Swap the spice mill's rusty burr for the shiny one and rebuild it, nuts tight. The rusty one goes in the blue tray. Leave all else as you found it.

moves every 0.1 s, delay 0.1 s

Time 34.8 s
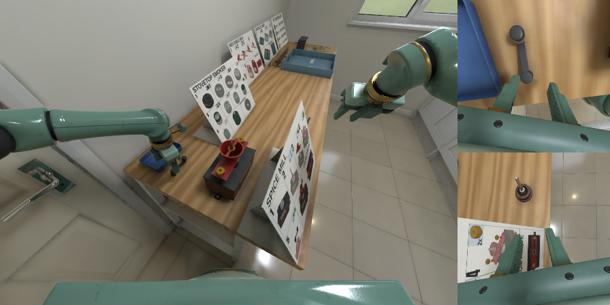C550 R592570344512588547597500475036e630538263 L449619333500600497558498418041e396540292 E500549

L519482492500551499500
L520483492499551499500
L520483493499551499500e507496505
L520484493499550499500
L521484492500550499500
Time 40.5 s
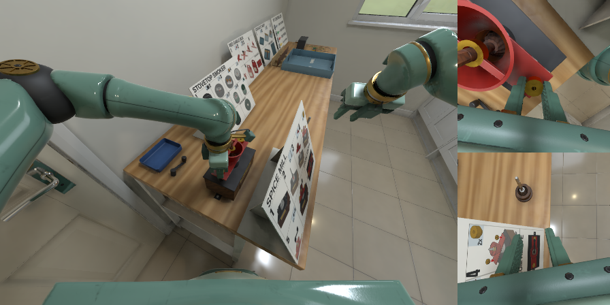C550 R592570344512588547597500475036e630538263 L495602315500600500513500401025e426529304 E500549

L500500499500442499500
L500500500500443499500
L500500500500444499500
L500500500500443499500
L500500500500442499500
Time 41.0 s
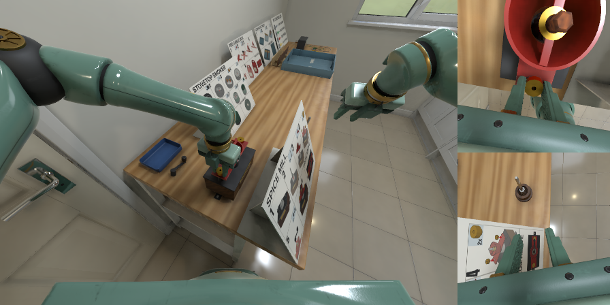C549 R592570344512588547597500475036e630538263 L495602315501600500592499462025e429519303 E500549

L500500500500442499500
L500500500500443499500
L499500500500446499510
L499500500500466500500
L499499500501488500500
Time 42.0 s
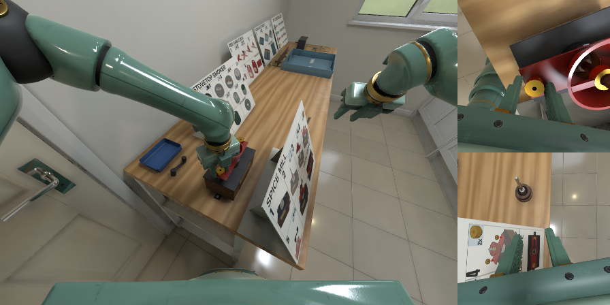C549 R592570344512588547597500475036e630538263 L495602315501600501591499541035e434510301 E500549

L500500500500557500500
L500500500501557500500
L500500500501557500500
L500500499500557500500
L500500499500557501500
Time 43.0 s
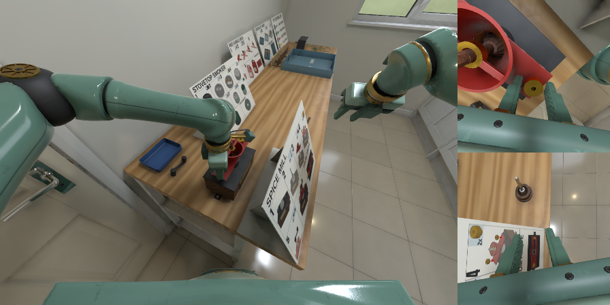C550 R592570344512588547597500475036e630538263 L495602315501600500491500400035e425530304 E500549

L500500500501558501500
L500499500500557500500
L499500499500556500500
L499500499501556500500
L500500499501557500500
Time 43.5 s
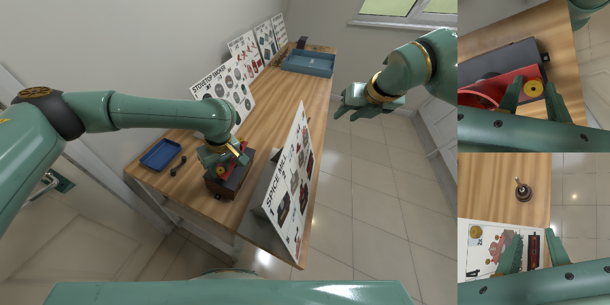C550 R592570344512588547597500475036e630538263 L495602315501600500409501458035e424538303 E500549

L501500500500557500500
L501500500500558501500
L500500499501557500500
L500500499501557500500
L500500500500557500500
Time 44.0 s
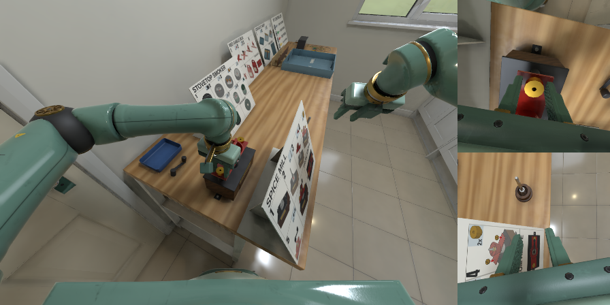C550 R592570344512588547597500475036e630538263 L495602315501600500413501549035e423547302 E500549

L500499500500557501500
L500500499501557500500e503518497
L500500499501554500500
L500500499500534500500
L500499500
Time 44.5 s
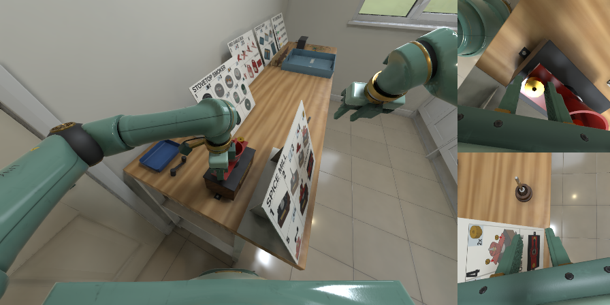C550 R592570344512588547597500475036e630538263 L495602315501600501504499600035e424555301 E500549

L500500500500502500500
L500499500500500500465
hold
hold
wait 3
L499499499500476500500
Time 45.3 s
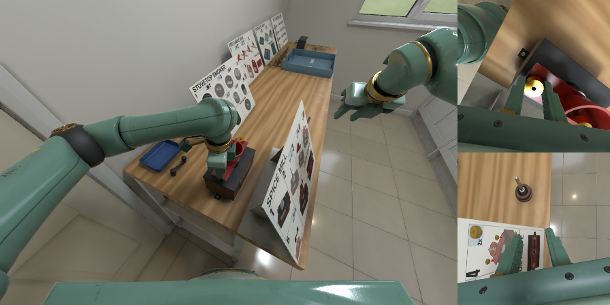C550 R592570344512588547597500475036e630538263 L495602315501600501509499600026e424556301 E500549

L499499499500453500500
L499499499500443500500
L499499499500443500500e498488502
L500499499499442500500
L500499499499442499500
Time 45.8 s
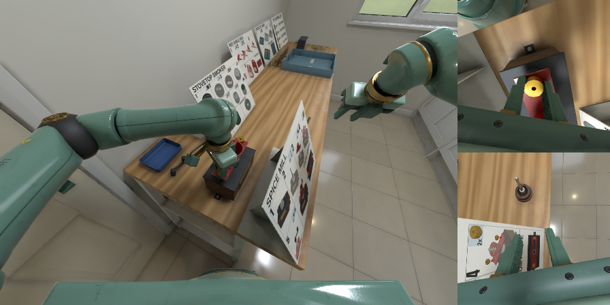C550 R592570344512588547597500475036e630538263 L495602315501600501439500579026e423550302 E500549

L500500499500442499500
L500500499500443500500
L500500499500443500500
L500500498500443500500
L500500498500442499500
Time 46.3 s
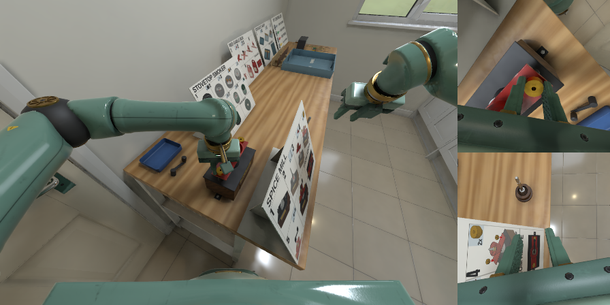C550 R592570344512588547597500475036e630538263 L495602315501600501401501487026e424542303 E500549

L500500499499443499500
L500500499499443499500
L500500499500442500500
L500500499500443500500
L500500499500443500500
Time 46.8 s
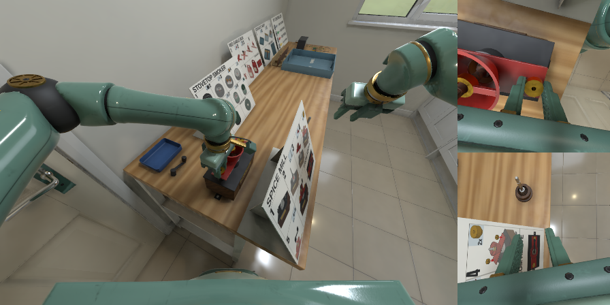C549 R592570344512588547597500475036e630538263 L495602315501600501462501408026e425533304 E500549

L500500499500443499500
L500500499500442499500
L500500499499442500500
L500500499499443500500
L500500499500443500500
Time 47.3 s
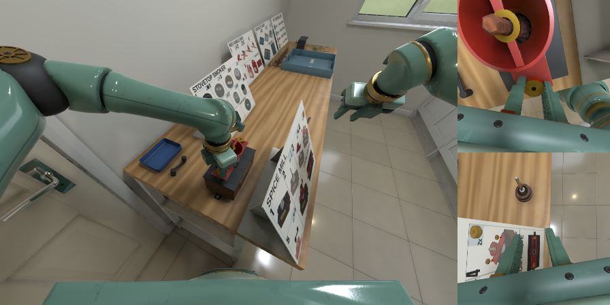C549 R592570344512588547597500475036e630538263 L495602315501600501561500421026e427523303 E500549

L500500500500442499500
L500500500500442499500
L500500500500443500500
L499500500500443500500
L499499500500447499510
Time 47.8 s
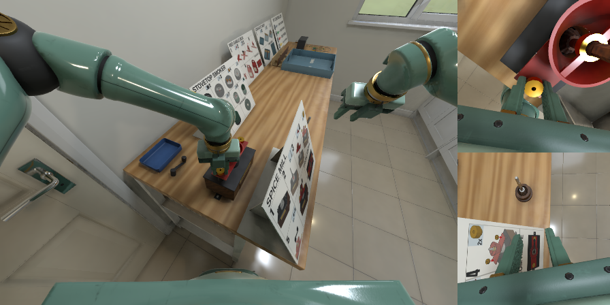C549 R592570344512588547597500475036e630538263 L495602315501600501599499514025e432514302 E500549

L499499500500466499500
hold
L500499499500498500500
L500499499500504500500
L501500500500524500500
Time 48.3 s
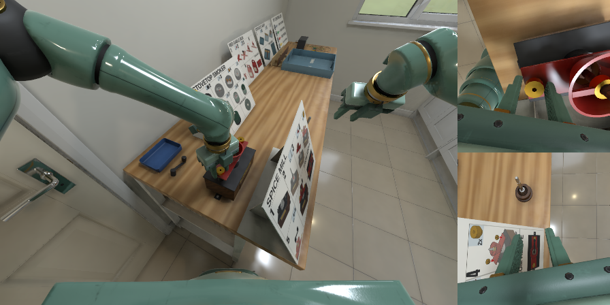C550 R592570344512588547597500475036e630538263 L495602315501600501579499561035e435509300 E500549

L500500500500545500500
L499500500500555501500
L499500500501557501500
L500500499501557500500
L501500499500557500500
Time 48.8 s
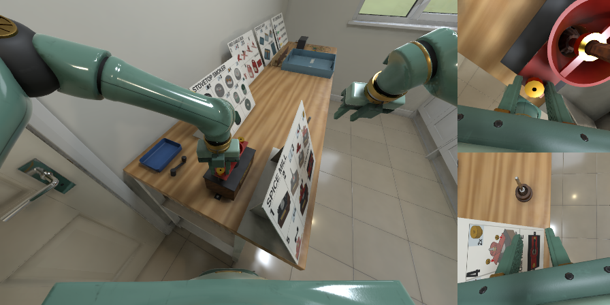C550 R592570344512588547597500475036e630538263 L495602315501600501600499490035e431516302 E500549

L500500499500557501500
L500500500500557501500
L500500500500557500500
L500500500500557500500
L500500499501557500500
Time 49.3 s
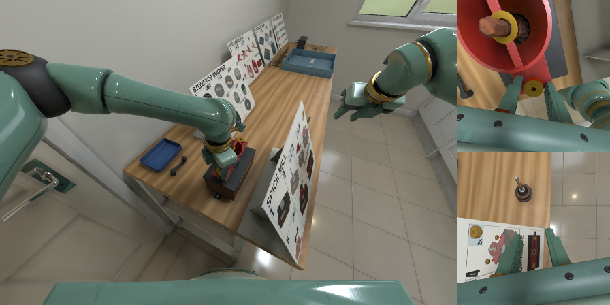C550 R592570344512588547597500475036e630538263 L495602315501600500542500409035e426526303 E500549

L500500499501557500500
L500500499501558500500
L500500500500557501500
L500500500500557501500
L500499499500557500500
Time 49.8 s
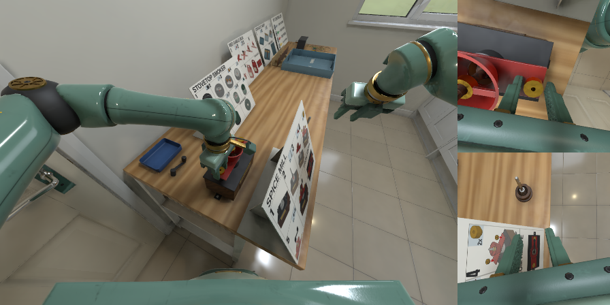C550 R592570344512588547597500475036e630538263 L495602315501600500442501419035e424535304 E500549

L500500499501557500500
L500500499501558500500
L500500500501557500500
L500500500500556500500
L500500499500557501500
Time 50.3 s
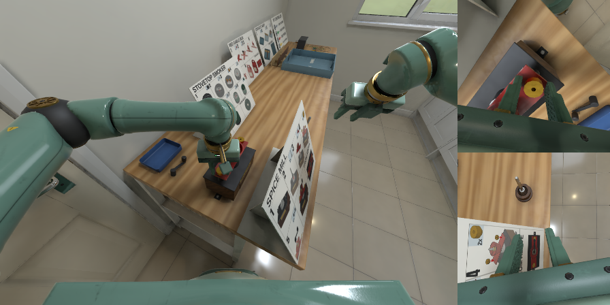C550 R592570344512588547597500475036e630538263 L495602315501600501400501510035e423544303 E500549

L500500499501557501500
L500499499501557500500
L500499500500557500500
L500500500500558500500
L500501499500553500500
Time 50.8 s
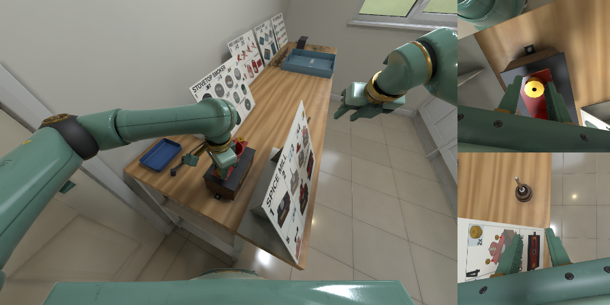C549 R592570344512588547597500475036e630538263 L495602315501600501459500591035e424552302 E500549

L500500499500534500500e502513497
L500499500500513500500
hold
L500500500501500500465
L500500499
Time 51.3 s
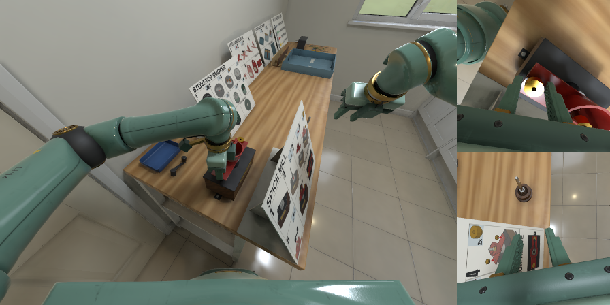C550 R592570344512588547597500475036e630538263 L495602315501600500509500600035e424557301 E500549

hold
hold
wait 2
L500500499500476500500
L500500499500453500500
L500500499499443500500
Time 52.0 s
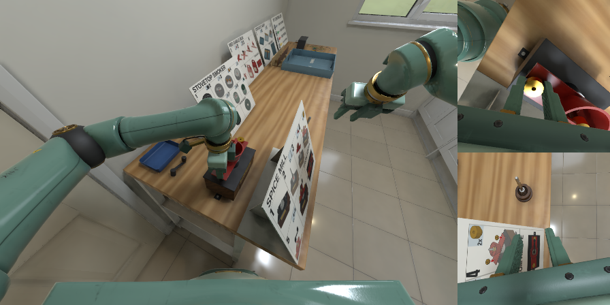C550 R592570344512588547597500475036e630538263 L495602315501600501496499600027e424556301 E500549

L500500499499442500500
L499500499500443499500
L500500499500443499500
L500500499499443500500
L500500499499443499500
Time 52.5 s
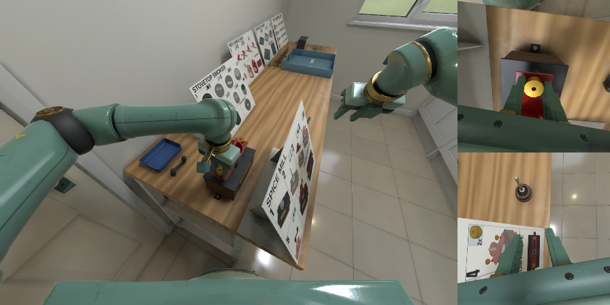C550 R592570344512588547597500475036e630538263 L495602315501600501412500548027e423546303 E500549

L500500499499443499500
L500500499499442499500
L500500499500442499500
L500500499500444500500
L500500499500443500500
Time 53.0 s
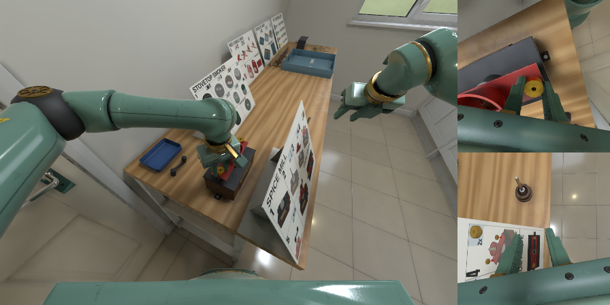C549 R592570344512588547597500475036e630538263 L495602315501600501415501447027e424537303 E500549

L500500499500443499500
L500500499500442499500
L500500499500442499500
L500500499500443500500
L500500499499443500500
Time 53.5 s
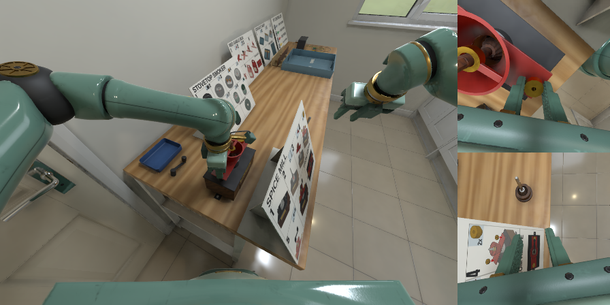C550 R592570344512588547597500475036e630538263 L495602315501600501504501400027e426528303 E500549

L500500499499443499500
L500500499500443499500
L500500500500444500500
L500500500499443499500
L500500500499442499500
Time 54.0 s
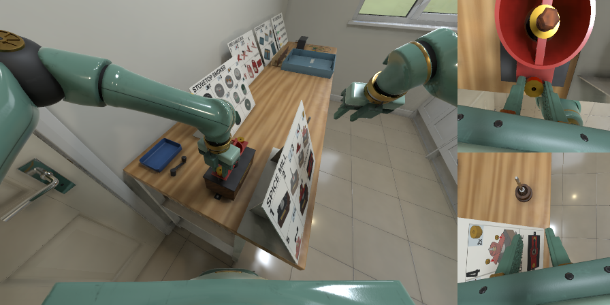C549 R592570344512588547597500475036e630538263 L495602315501600501588500452027e430519303 E500549

L500500500500443499500
L499500500500443500500
L499500500500447500510
L499500500500467500508
L500499500500491500500
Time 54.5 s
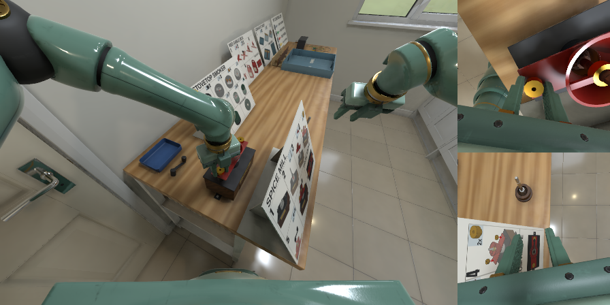C549 R592570344512588547597500475036e630538263 L495602315501600500586499551037e435509301 E500549

L500499500500520500500
L500499499500542500500
L500500499501552500500
L500500500501554500500
L500500500500554500500
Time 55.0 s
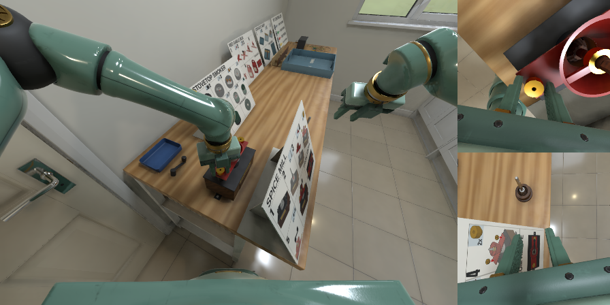C550 R592570344512588547597500475036e630538263 L495602314501600501599499515035e432513301 E500549

L500500500500554500500
L500500500500553500500
L500500499500553501500
L500500499501553501500
L500500499501553500500
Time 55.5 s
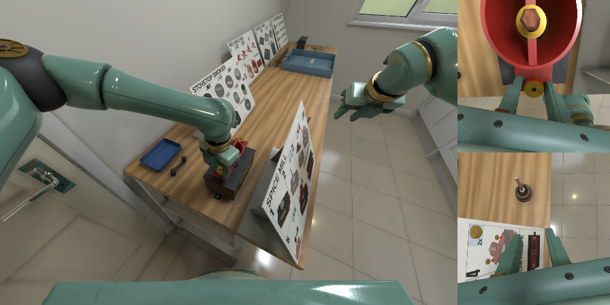C550 R592570344512588547597500475036e630538263 L495602315501600500567499426035e428523303 E500549

L500499499500554500500
L500500500500553500500
L500500500500554500500
L500500500501553501500
L500500499501553501500
